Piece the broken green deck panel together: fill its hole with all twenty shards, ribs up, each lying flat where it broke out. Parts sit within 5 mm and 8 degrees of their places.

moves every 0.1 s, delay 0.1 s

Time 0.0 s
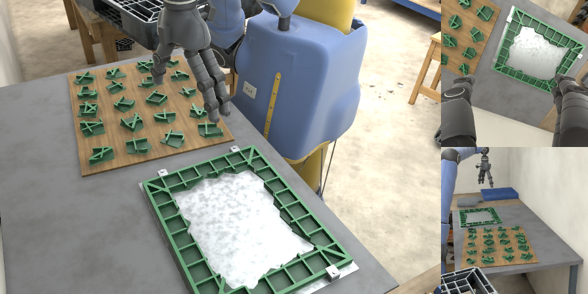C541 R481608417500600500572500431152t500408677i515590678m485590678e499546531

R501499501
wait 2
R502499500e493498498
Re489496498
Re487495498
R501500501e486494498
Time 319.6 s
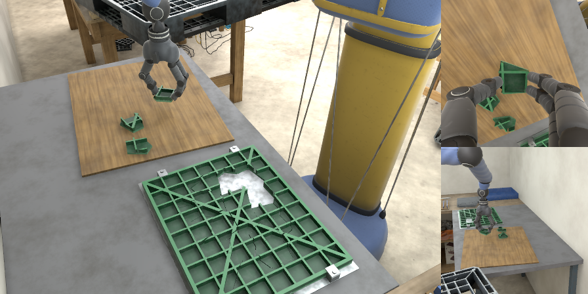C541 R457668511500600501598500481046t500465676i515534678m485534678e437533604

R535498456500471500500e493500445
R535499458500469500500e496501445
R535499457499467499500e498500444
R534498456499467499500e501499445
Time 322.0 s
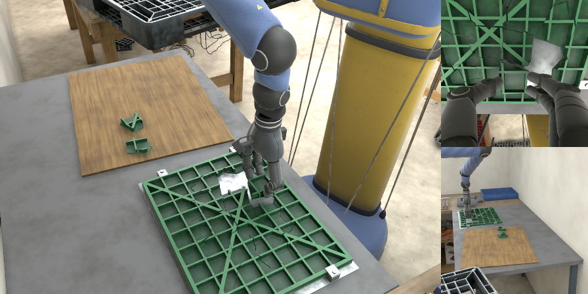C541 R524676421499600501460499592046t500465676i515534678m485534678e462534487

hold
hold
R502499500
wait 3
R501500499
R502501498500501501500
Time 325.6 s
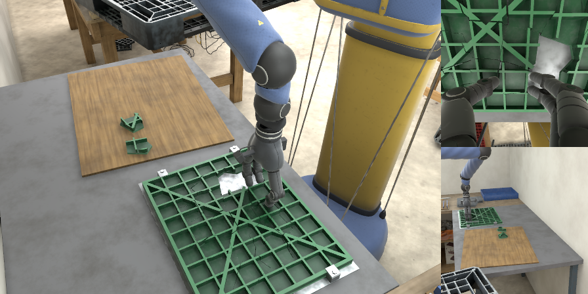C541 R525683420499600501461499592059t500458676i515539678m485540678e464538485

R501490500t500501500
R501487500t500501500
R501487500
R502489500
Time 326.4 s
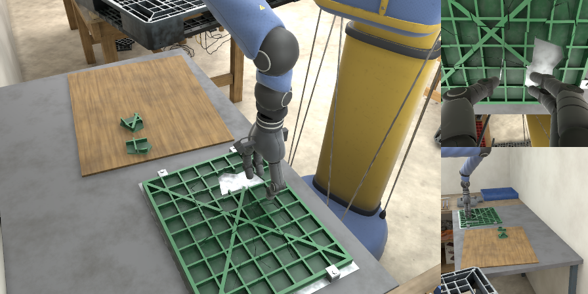C541 R525676420499600501461499592058t500459677i515539678m485540678e463533486

hold
R501499500
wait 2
R499492502500501500500i500501500m500501500
R495485505500503500500
R486483512500506500500
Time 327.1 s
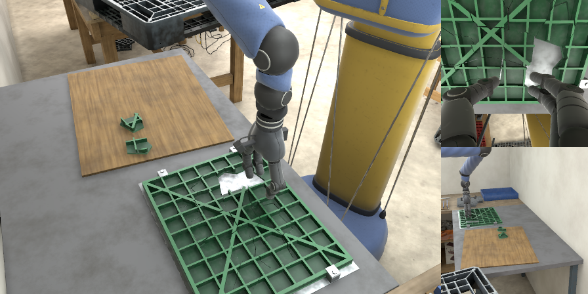C541 R524675420499600501462499592059t500459677i515540678m485540678e463532487

R478486520501508500500
R468491527500511500500e477494535
R462495530500514500500e474496542
R460498533500517500500e474501546
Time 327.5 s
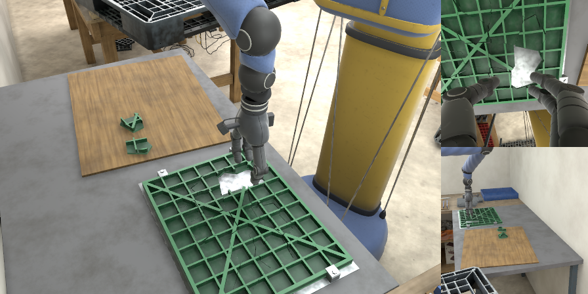C541 R514669428499600501474499596059t500459677i515540678m485540678e455528498

R459498533500519500500e476501547
R459499534501521500500e477502549
R460499533501521500500e480501548
R459499534500522500500e482503551
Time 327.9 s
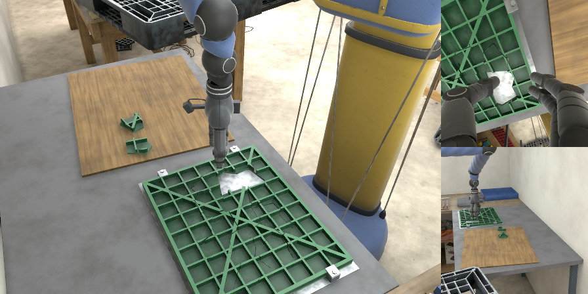C541 R495669443500600501502499600059t500459677i515540678m485540678e444528519

R459499534500522500500e484502551
R458499534500523500500
R459498533500522501500
R459500535500522501500
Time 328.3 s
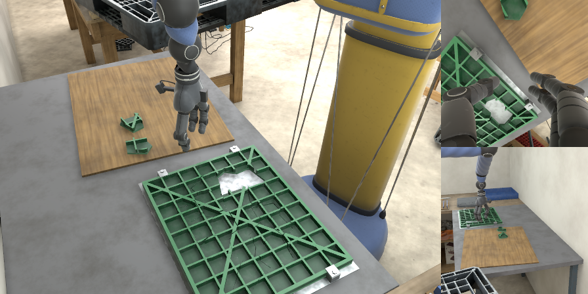C541 R476668459501600500536500593059t500459677i515540678m485540678e437528542

R459498533500522500500
R459498534500522500500
R459498534500520501500
R460499533500518501500
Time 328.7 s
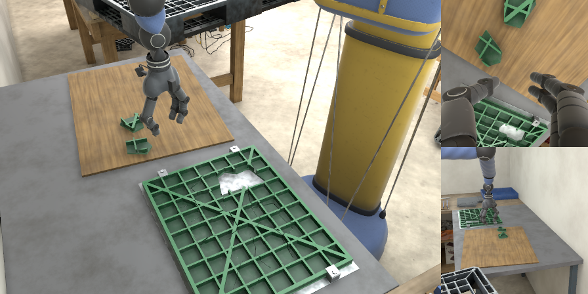C541 R457669474501600500566500575059t500459677i515540678m485540678e433530565

R461499531501517500500e500495534
R465499528501514500500e501494527
R470500523500510501500e501501526
R476503520500508501500e502504521
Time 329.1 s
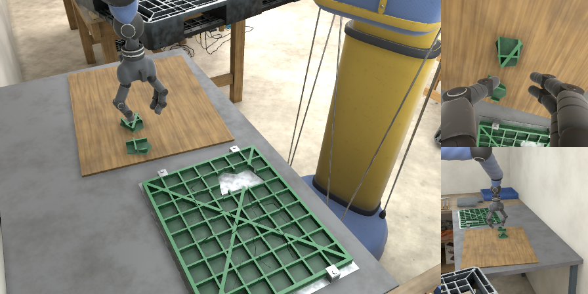C541 R440669488501600500583499556059t500459677i515540678m485540678e434529581

R481504517500506501500
R490507511500503501500
R494506505500502500500
R499507502
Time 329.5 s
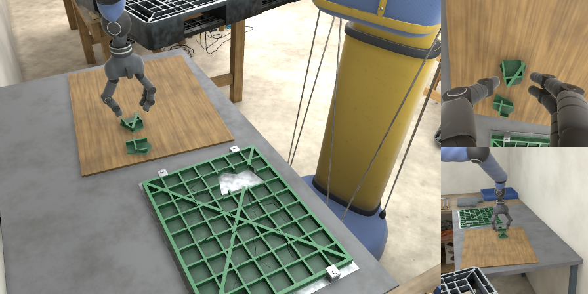C541 R431671496500600500588500548059t500459677i515540678m485540678e434530589

R501504500
R502502500500500501500
R502500500
hold
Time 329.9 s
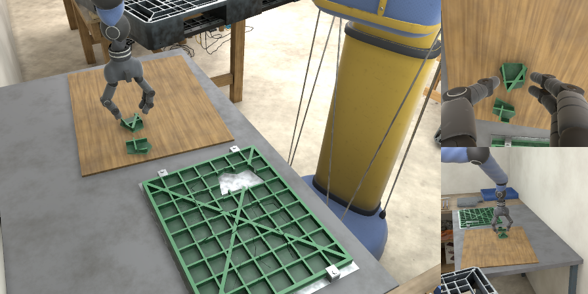C541 R430674496500600500588500547059t500459677i515540678m485540678e434532589

hold
hold
R501503499
R501507499501501500500
R502510499
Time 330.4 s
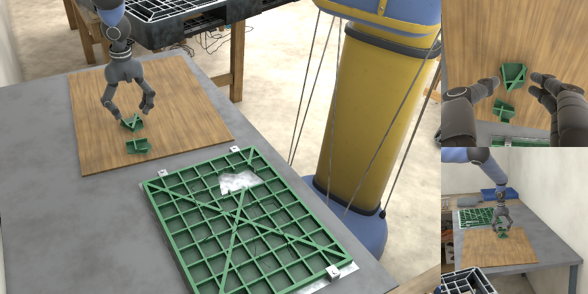C541 R430675496500600500588500547059t500459677i515540678m485540678e434532588

R502510499
R501508500
R501506500
R502504500
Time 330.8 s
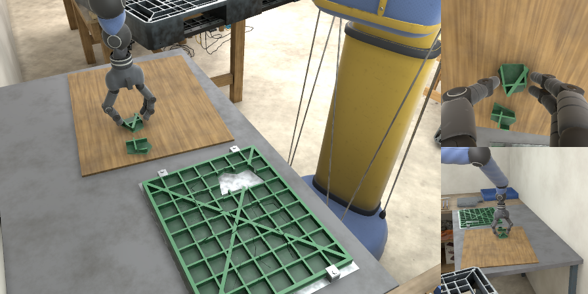C541 R430680496500600501589499547059t500459677i515540678m485540678e434535586

R502502500
hold
hold
hold
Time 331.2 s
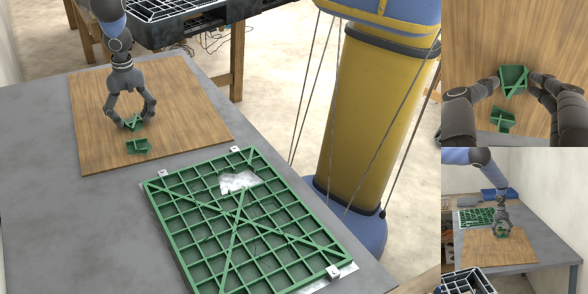C541 R430682496500600501588499547059t500459677i515540678m485540678e434536585

hold
Rt500504500i500496500m500496500
Rt500505500i500495500m500495500
Rt500505500i500495500
Rt500505500i500495500m500495500
R501498501t500505500i500495500m500495500
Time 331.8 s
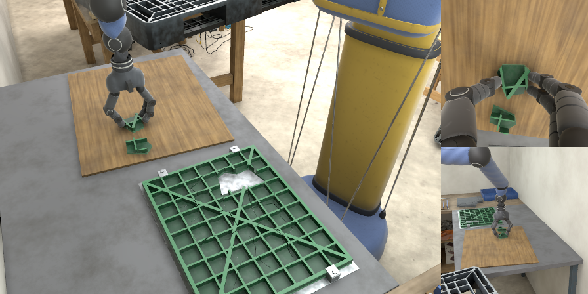C541 R430682496500600501589499547051t500463677i515536678m485536678e434536585

Rt500499500i500495500m500499500
Rt500502499i500499499m500498499
Rt500507498i500497499m500496499
Rt500512497i500495498m500493498
Ri500493499
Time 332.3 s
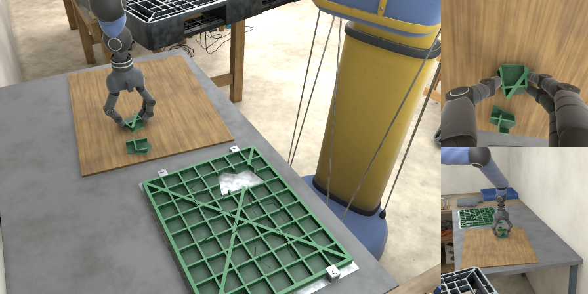C541 R430682496500600501589499547048t500464676i515534678m485535678e434536586

Rm500492499
R502496500
R502494500i500492498
R501491500m500492498
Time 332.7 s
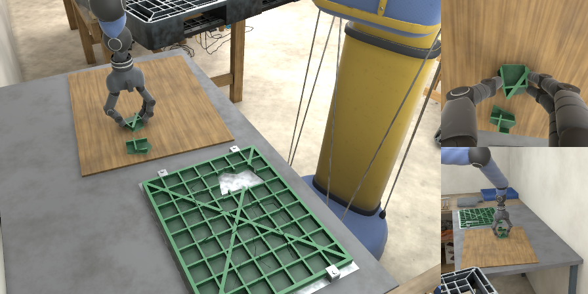C541 R430682496500600501589499547047t500465676i515534678m485535678e434536586

R501489500
R502487500e500494501
R502486500e499492500
R501486500
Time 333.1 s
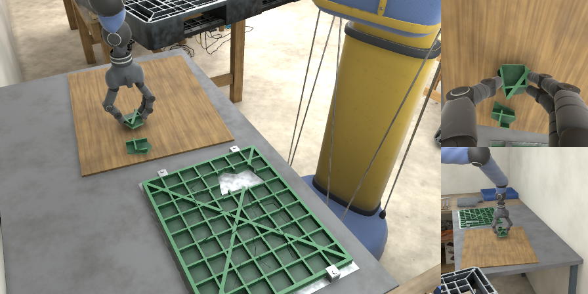C541 R430678496500600501589499547047t500465676i515534678m485535678e434534587

R501489500
R501492500
hold
hold
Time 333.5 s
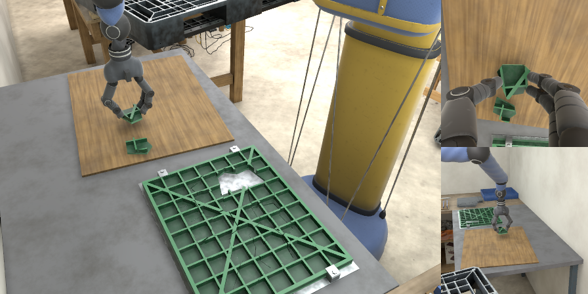C541 R430673496500600501589500547047t500465676i515534678m485535678e434531588

hold
R505493498500497500500
R510487494500493500500
R519486488500488500500
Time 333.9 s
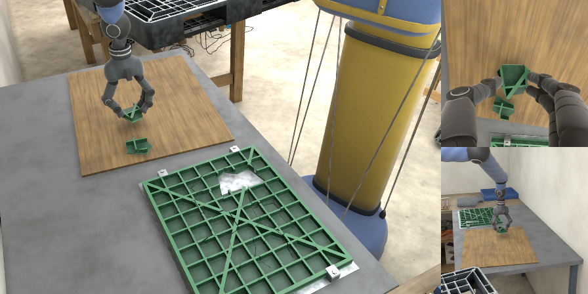C541 R431672495500600501587499550047t500465676i515534678m485535678e434531588

R528490482500482500500
R537494475500474500500
R541497472500467500500e499496464
R543498471500463500500e499493461
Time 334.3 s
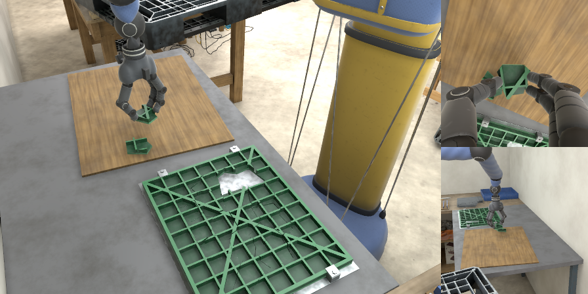C541 R444668486500600501566499575047t500465676i515534678m485535678e433529580

R543498472500460500500e501496460
R541498473500459500500e502495461
R539500476500460499500e503497464
R536496475500460499500e504494464
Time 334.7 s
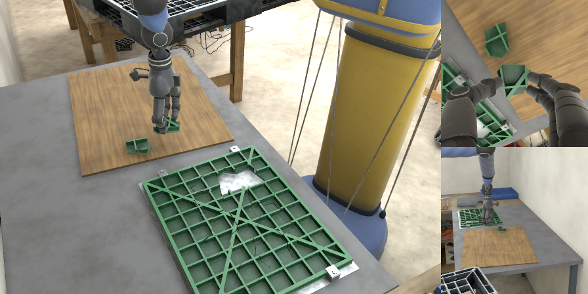C541 R462669474500600501510499599047t500465676i515534678m485535678e434526562

R537499476500460499500e506496461
R537499476500460500500e507497461
R537498476500460500500e506509468
R537498476500459500500e507513469
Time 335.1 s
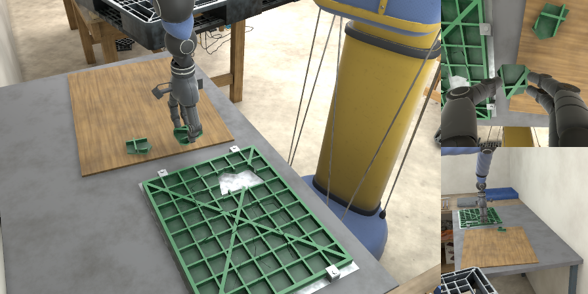C541 R477668463500600501450499587047t500465676i515534678m485535678e436523544

R536499477500460500500e510505464
R539498474500460499500e513496458
R540499473500460500500e515496457
R541499473500461500500e519497454
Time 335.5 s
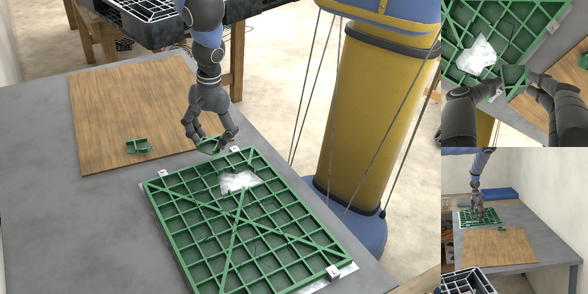C541 R494668451499600501409499541047t500465676i515534678m485535678e441524526

R541499473500463500500
R538500475500469500500
R533504479500475500500
R527507483500481500500
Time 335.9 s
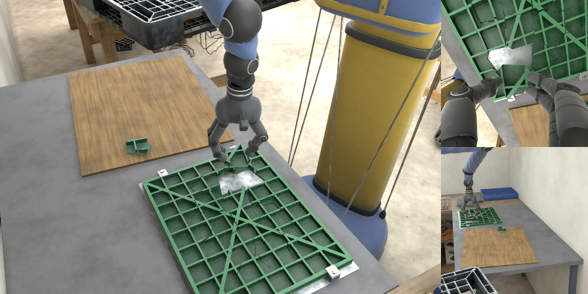C541 R510669440498600501401499490047t500465676i515534678m485535678e450523506

R520510487500487500500
R512512492499491500500
R506511497499495500500
R502508500
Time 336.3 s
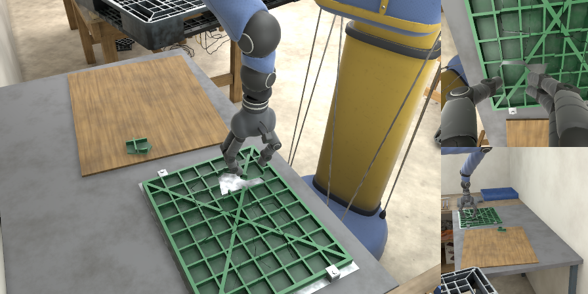C541 R517674435498600501404498471047t500465676i515534678m485535678e456526496

R501504501
R501502501
R502501500500500500500
hold
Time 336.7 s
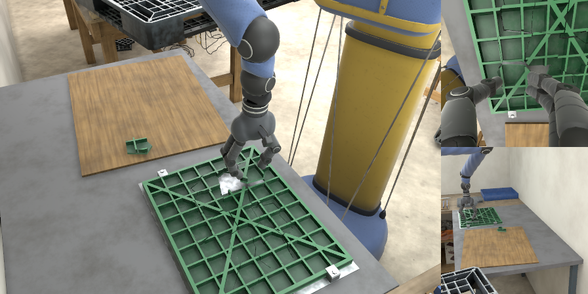C541 R517677435498600501405498470047t500465676i515534678m485535678e456528495

hold
hold
R502499500
R502499499500499501500
R503500499
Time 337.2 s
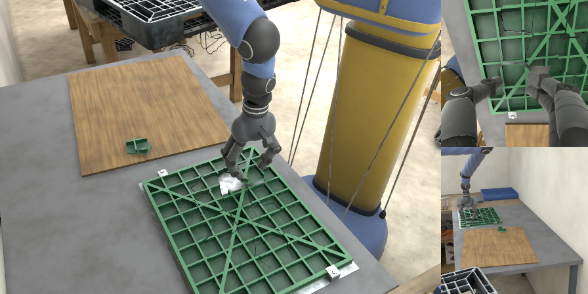C541 R518677435498600501405498470047t500465676i515534678m485535678e457528495

R503501499500500501500
R502503500
R501503500
R501503500
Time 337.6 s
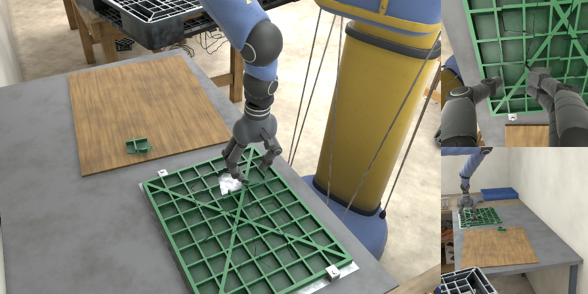C541 R518678434497600501405498469047t500465676i515534678m485535678e458529493

R501502500
R501501500
hold
R502499500
